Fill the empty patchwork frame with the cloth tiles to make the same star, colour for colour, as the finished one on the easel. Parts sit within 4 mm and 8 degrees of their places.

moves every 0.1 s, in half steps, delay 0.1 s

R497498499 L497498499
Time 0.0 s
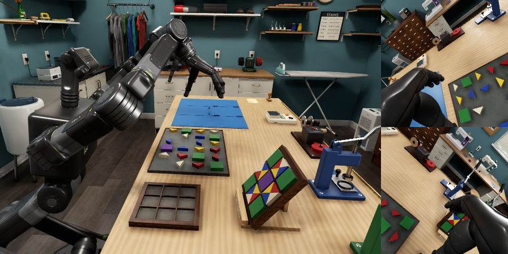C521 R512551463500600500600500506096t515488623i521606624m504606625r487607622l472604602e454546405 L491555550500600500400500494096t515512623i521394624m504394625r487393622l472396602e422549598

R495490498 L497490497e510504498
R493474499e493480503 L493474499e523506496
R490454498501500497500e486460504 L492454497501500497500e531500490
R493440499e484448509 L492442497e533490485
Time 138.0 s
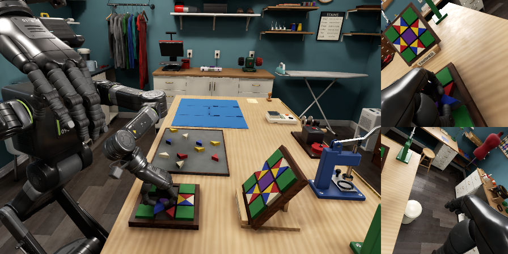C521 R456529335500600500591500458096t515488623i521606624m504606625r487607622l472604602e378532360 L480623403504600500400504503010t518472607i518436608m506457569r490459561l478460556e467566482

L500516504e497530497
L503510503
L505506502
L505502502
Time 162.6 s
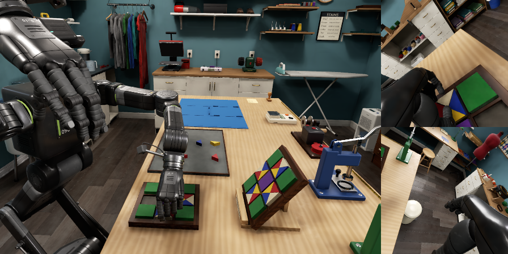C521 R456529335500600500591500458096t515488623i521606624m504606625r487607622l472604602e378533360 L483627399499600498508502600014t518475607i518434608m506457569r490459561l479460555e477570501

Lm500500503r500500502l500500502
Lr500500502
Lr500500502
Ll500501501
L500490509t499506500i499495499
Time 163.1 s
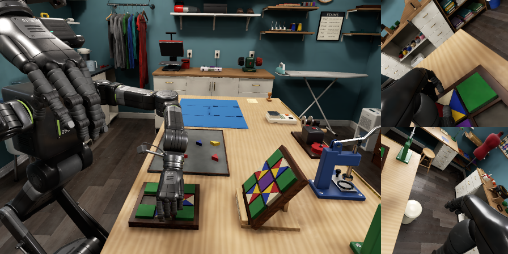C521 R456529335500600500591500458096t515488623i521606624m504606625r487607622l472604602e378533360 L483627399499600498508502600014t518474607i518432608m506457574r490460565l478460558e477570501

L499476518500502500500t499507500i499494499m500500501l501501501e506482513
L503468545500504500500e515476542
L507476583498506501500e526482576
L512488618498508501500e530494609
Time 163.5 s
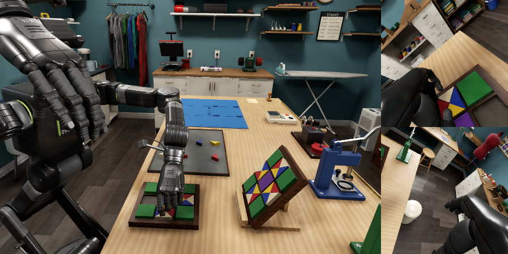C521 R456529335500600500591500458096t515488623i521606624m504606625r487607622l472604602e378533360 L484623404499600498510502599023t517480607i517426607m506457574r491460566l479461559e479567504

L514498637498508501500e525500627
L514498641500510500500e515504629
L514498641500510500500e504506630
L511498640500510500500e494508628
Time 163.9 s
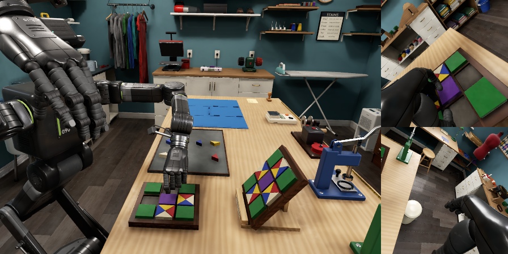C521 R456529335500600500591500458096t515488623i521606624m504606625r487607622l472604602e378533360 L487623429499600497515503599024t517480607i517426607m506457575r491460566l479461559e483566527

L512498642500510500500e484508630
L512500642501510502500e476510625
L514500641501510502500e467512620
L515498640501510502500e458510616
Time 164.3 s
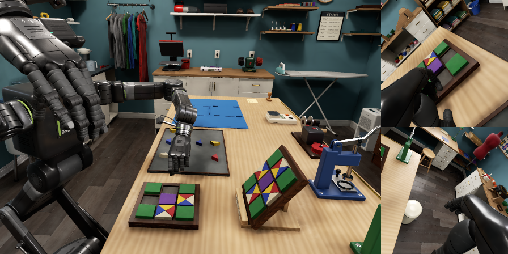C521 R456530335500600500591500458096t515488623i521606624m504606625r487607622l472604602e378533359 L489623455499600496521504598024t517480607i517426607m506457575r491460566l479461559e481568552

L514498643500510500500e451508610
L513500639500510500500e447504601
L513500635500510500500e445502591
L510504614501508502500
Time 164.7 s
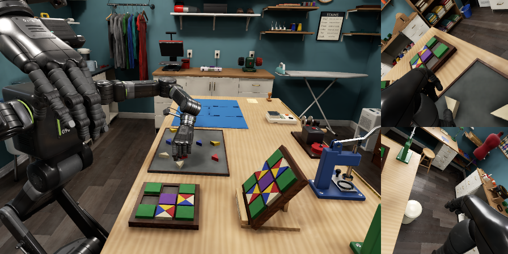C521 R456529335500600500591500458096t515488623i521606624m504606625r487607622l472604602e378533360 L491623481499600496527504596024t517480607i517426607m506457575r491460566l479461559e472569574

L507512583501506502500
L504514547
L502508519500502500500
hold
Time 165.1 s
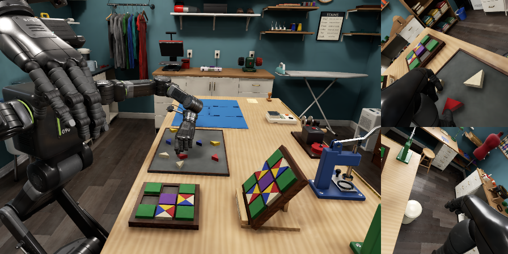C521 R456529335500600500591500458096t515488623i521606624m504606625r487607622l472604602e378533360 L493625496498600496531505595024t517480607i517426607m506457575r491460566l479461559e464570584

hold
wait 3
L497498499
hold
hold
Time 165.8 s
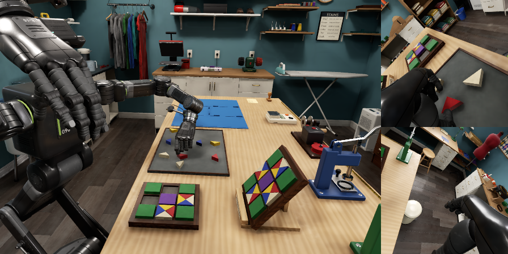C521 R456529335500600500591500458096t515488623i521606624m504606625r487607622l472604602e378533360 L493625496498600496531505595024t517480607i517426607m506457575r491460566l479461559e464570585

hold
L497506499
L497516499
L499522498500498500500
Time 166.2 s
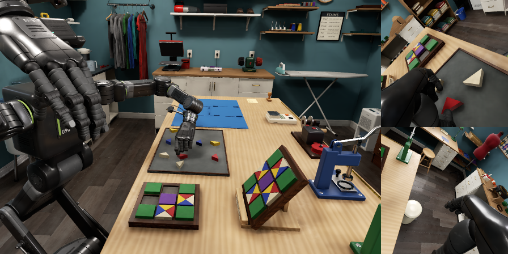C521 R456529335500600500591500458096t515488623i521606624m504606625r487607622l472604602e378533360 L493626495498600496531504595024t517480607i517426607m506457575r491460566l479461559e464570585

L500520500t500498499i500502500
L498514501t500497499m500500499r500500499l500500499
L496508502t500497500m500499500r499500500l500500501
L498502501t500496500i500505500l500500501
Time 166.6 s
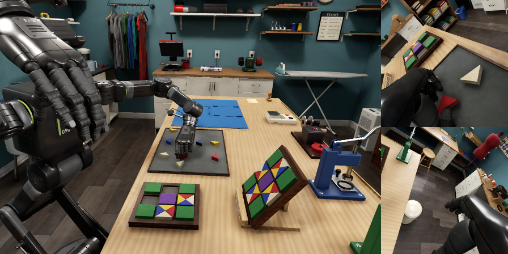C521 R456529335500600500591500458096t515488623i521606624m504606625r487607622l472604602e378533360 L493630495498600496530505595021t517478606i517428607m506457574r490460566l479461559e464572584

hold
Lt500497500i500505500
Li500505500
Lt501498500i501505500
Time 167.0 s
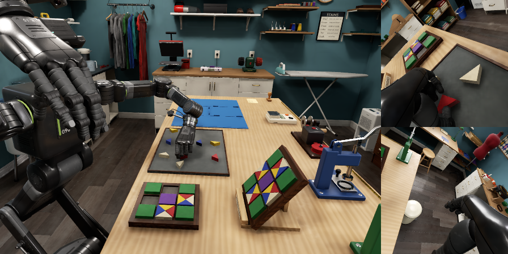C521 R456529335500600500591500458096t515488623i521606624m504606625r487607622l472604602e378533360 L493630495498600496530505595015t517475606i517433607m506456574r490460566l479461560e464572584

Lt501498500i501505500
Lt500497500i500505500
Lt500500499i500501500
Lt500498499i500502499m500501498r500500498l500500498
Lm500500497r500500497
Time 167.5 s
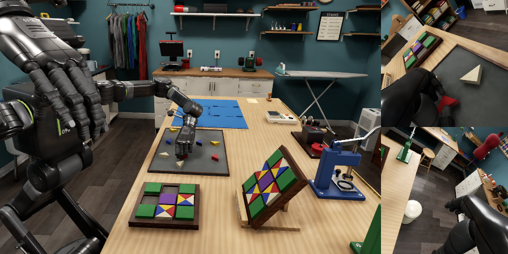C521 R456529335500600500591500458096t515488623i521606624m504606625r487607622l472604602e378533360 L493630495498600496530505595012t517474607i518437608m506456574r490460566l479461560e464572584

L498496501t500497499i501503498m500500497l501500497
L497490499m500500497r500500497
L497472497500498500500m500500497r500499498l500499498
L495454489500492500500
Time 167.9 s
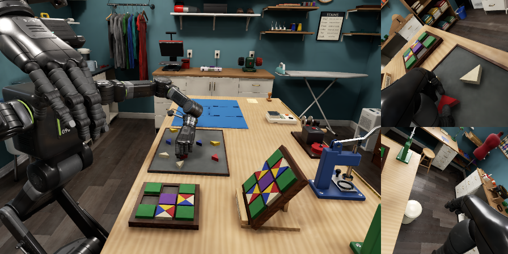C521 R456529335500600500591500458096t515488623i521606624m504606625r487607622l472604602e378533360 L493629495498600496530505595011t517472607i518436608m507456571r490460563l479461557e464572584

L493446466500470500500
L488450440502448499500
L484464422502434499500e516474482
L482476416499432498500e525472467
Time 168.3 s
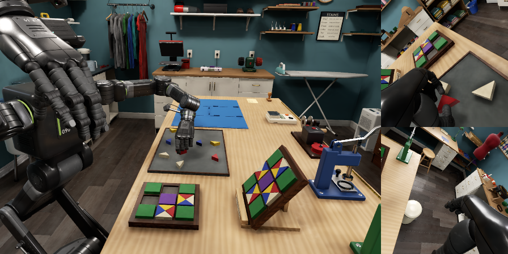C521 R456529335500600500591500458096t515488623i521606624m504606625r487607622l472604602e378533360 L492621489499600496513504599011t517472607i518436608m507456569r490459562l478460556e464569584

L482486418497432499500
L481494421498432501500e538496443
L483498420500430500500e547512424
L483498415500426500500
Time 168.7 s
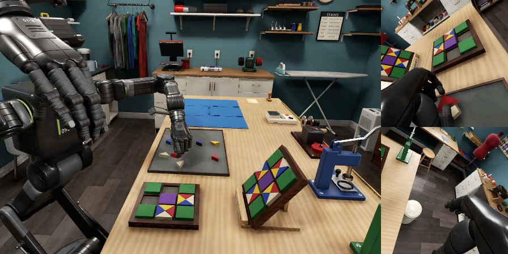C521 R456529335500600500591500458096t515488623i521606624m504606625r487607622l472604602e378533359 L489618474501600497470504595011t517472607i518436608m507456569r490459562l478460556e470565576

L485496410499422498500
L485496408497420497500
L483496409497422497500
L483496409499422498500e525500333
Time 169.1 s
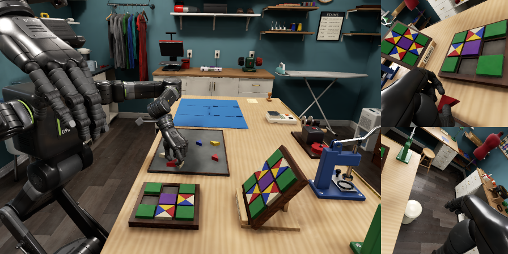C521 R456529335500600500591500458096t515488623i521606624m504606625r487607622l472604602e378533360 L486618457503600498429504570011t517472607i518436608m507456569r490459562l478460556e480568554

L483498413500424500500e509488331
L483502415500426500500e493488334
L486510430500436500500e484500362
L489520448499454498500
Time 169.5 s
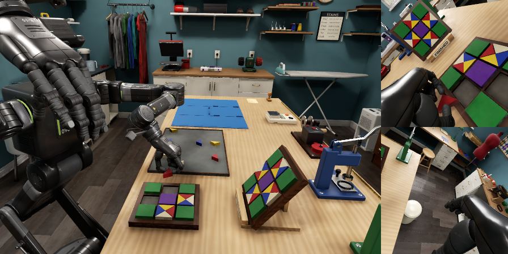C521 R456529335500600500591500458096t515488623i521606624m504606625r487607622l472604602e378533359 L484618440504600499404504528011t517472607i518436608m507456569r490459562l478460556e483567523

L494524472499472498500
hold
L498504501500496500500
hold
